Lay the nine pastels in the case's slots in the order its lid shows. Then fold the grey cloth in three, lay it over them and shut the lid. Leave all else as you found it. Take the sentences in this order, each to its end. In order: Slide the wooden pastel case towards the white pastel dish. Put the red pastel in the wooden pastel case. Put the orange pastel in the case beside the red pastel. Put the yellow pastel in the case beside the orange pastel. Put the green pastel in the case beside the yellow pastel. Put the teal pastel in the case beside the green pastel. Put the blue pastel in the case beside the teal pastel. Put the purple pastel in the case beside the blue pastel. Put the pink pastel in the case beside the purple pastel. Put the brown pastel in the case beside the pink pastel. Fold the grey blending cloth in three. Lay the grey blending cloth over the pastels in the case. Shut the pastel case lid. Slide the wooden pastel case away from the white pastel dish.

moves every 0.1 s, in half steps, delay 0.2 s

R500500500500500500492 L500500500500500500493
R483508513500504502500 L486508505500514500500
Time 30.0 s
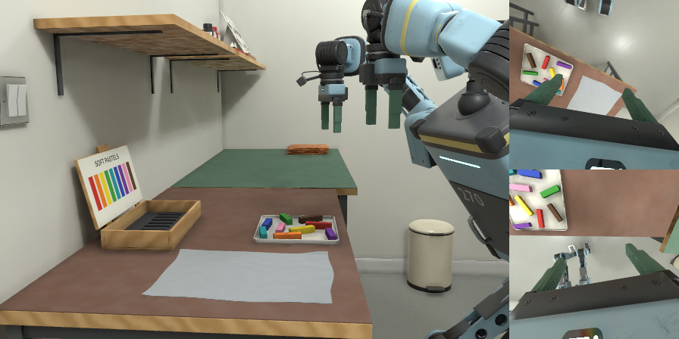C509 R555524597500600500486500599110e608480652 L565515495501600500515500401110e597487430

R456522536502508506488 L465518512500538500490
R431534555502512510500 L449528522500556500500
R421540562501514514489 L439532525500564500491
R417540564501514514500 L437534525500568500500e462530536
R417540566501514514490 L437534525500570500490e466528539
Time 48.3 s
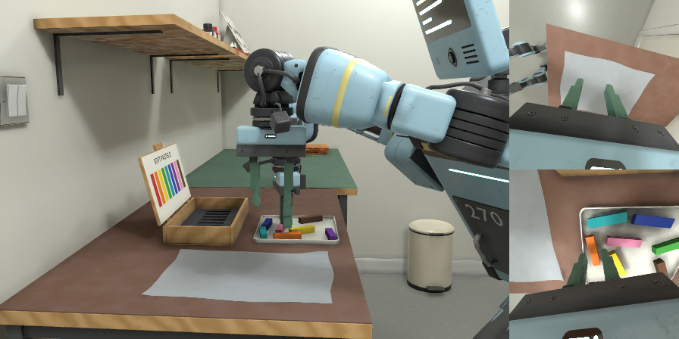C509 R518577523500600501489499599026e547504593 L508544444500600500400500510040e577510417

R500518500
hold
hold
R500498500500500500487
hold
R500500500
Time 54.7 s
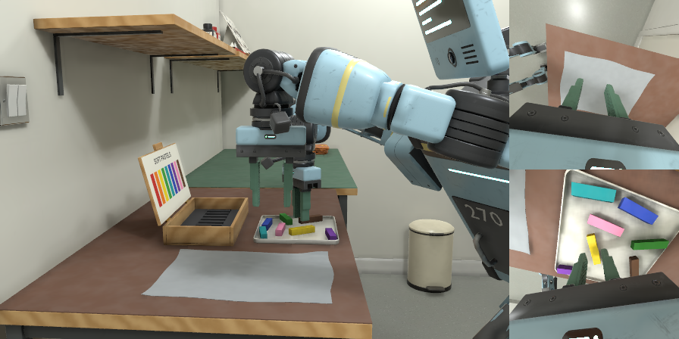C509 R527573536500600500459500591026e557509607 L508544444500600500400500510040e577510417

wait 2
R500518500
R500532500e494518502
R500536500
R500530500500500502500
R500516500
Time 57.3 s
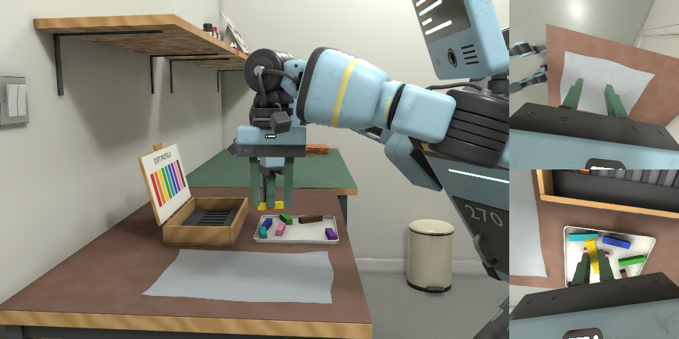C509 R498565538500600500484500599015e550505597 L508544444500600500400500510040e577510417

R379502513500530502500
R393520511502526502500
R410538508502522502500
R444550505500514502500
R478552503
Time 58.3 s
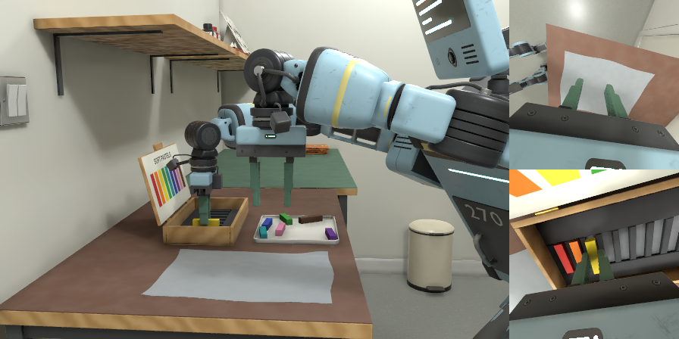C509 R468576540500600500509500600015e536511576 L508544444500600500400500510040e577510417

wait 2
R500504500502500500500
R500508500
R500512498
R500512500
R500512500
R500512500
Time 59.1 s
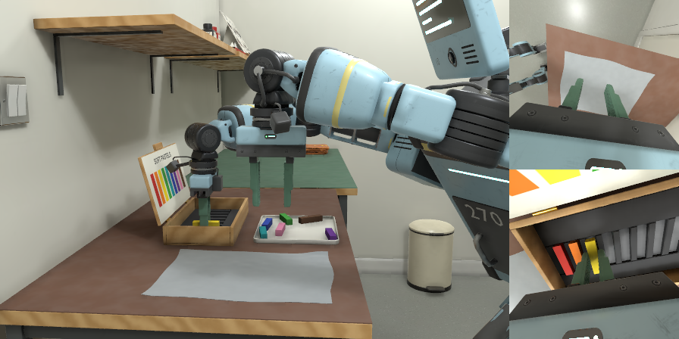C509 R468579540500600500509500600015e536512576 L508544444500600500400500510040e577510417

R500508500
hold
hold
R500500500500500500505
hold
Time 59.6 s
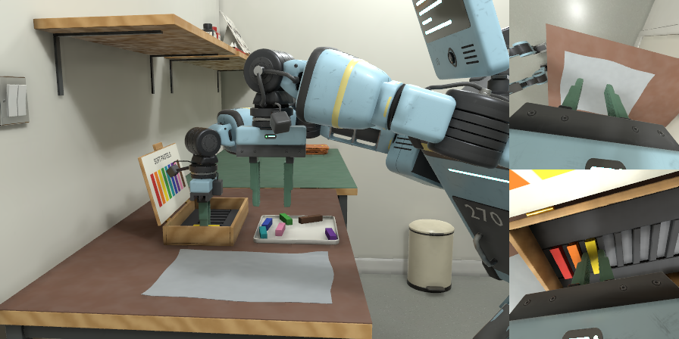C509 R468580540500600500509500600015e536513576 L508544444500600500400500510040e577510417

hold
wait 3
R502472500
R506444502500504500500
R531430513500522500500
R563436525500542500503
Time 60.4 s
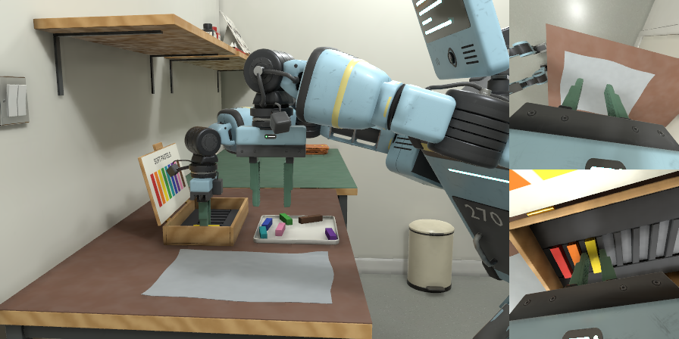C509 R468576540500600500509500600020e537510576 L508544444500600500400500510040e577510417

R590460538500562500500
R610488545498576500500
R622500550498584500500e577512610
R626502550498586498500
R622506548498584498500
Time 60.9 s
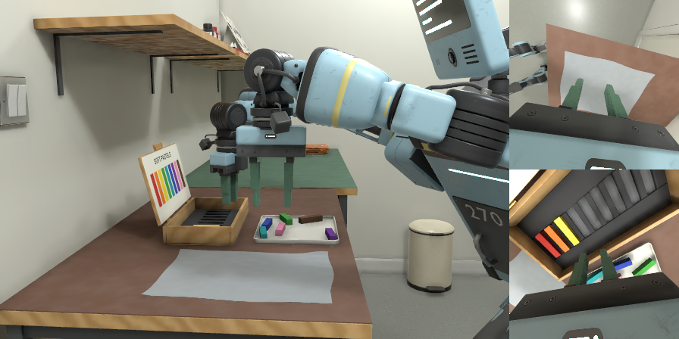C509 R490565550499600500558500582023e553505601 L508544444500600500400500510040e577510417

R614514545500578498503
R583532534500558498500
R547548518500534498500
R520536507500514498500
R506514502
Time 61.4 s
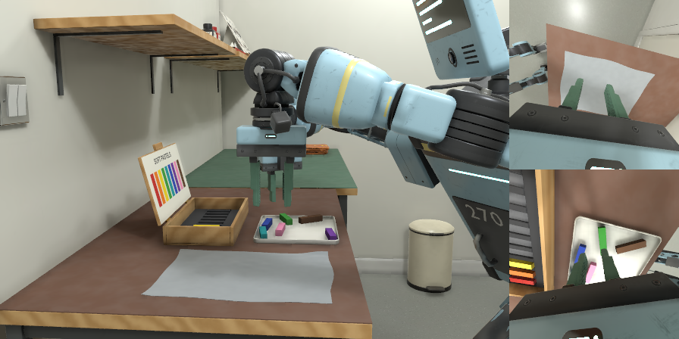C509 R518570562499600500596501528026e570519620 L508544444500600500400500510040e577510417

hold
hold
hold
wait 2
R502516504
R502530508
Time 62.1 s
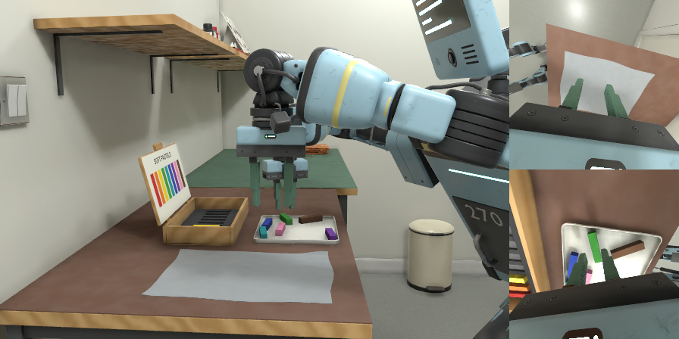C509 R519573562500600500597500525026e570520620 L508544444500600500400500510040e577510417

R502534506
R502530502
R500518500498500500500
hold
hold
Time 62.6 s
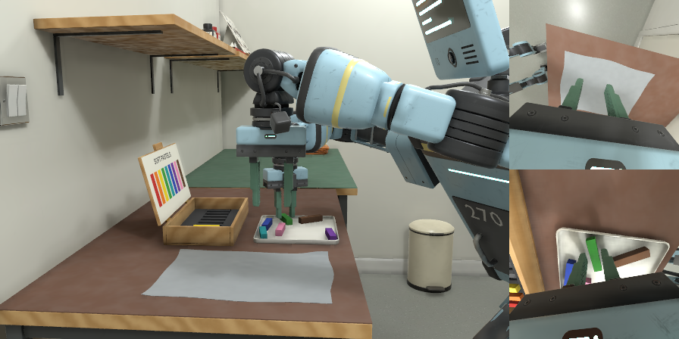C509 R519580563500600500597500525026e571523621 L508544444500600500400500510040e577510417

R500498500500500500487
hold
hold
hold
hold
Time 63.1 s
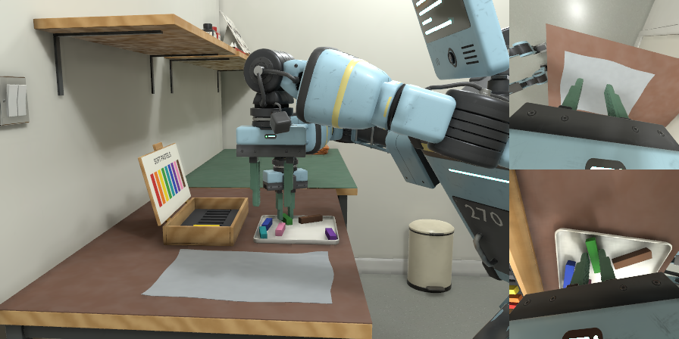C509 R519580563500600500597500525015e571524621 L508544444500600500400500510040e577510417

R500500500500500500497
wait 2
R500476500
R496448500500498500500
R476432493502484500500
R453434486502466500500e467442468
R421456476500446500500
R399486471500430498500
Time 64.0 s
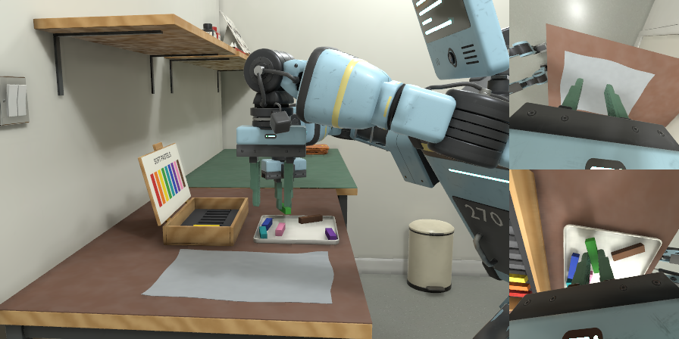C509 R516569562500600500594500534015e567516617 L508544444500600500400500510040e577510417

R389498471500424500500
R385500469500422502500
R385500469500422502500
R389504469502422502500
R407524474502434502500
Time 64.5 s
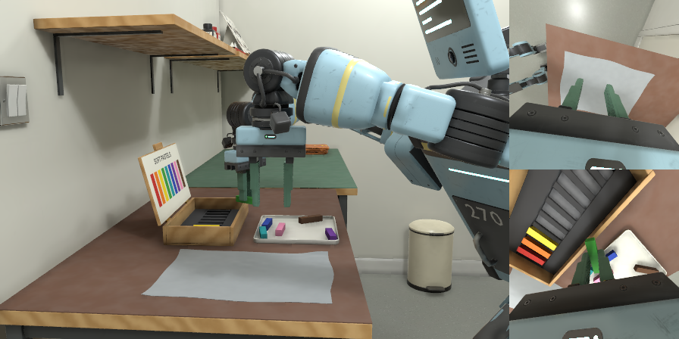C509 R488565553501600500552500585015e549504595 L508544444500600500400500510040e577510417

R431542481500452502500
R460550492500472502500
R484548499
R496530504
R500510502500500500500
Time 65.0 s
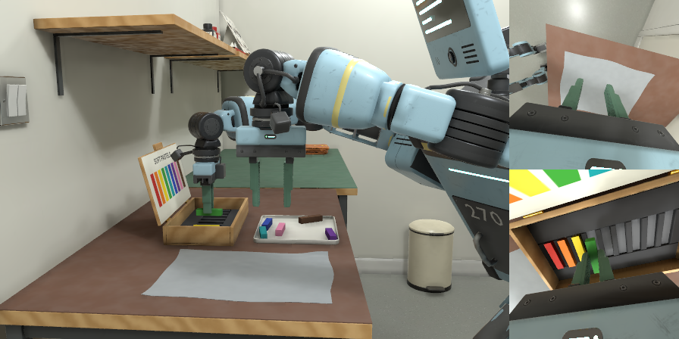C509 R469575547500600500508500600015e538510580 L508544444500600500400500510040e577510417

hold
hold
hold
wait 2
R500502502
R500506502
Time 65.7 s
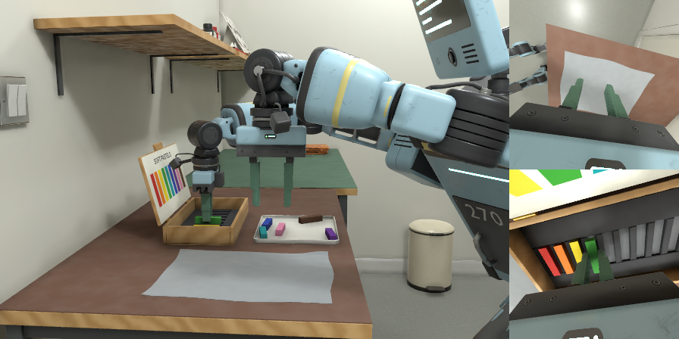C509 R469576548500600500508500600015e538511580 L508544444500600500400500510040e577510417

R500512500
R500514500
R500512500
R500510500
R500506500
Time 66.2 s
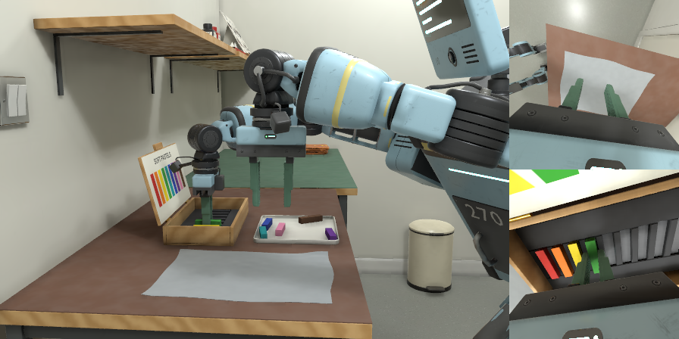C509 R469580548500600500508500600015e538512580 L508544444500600500400500510040e577510417

hold
R500502500
hold
R500502500500500500505
hold
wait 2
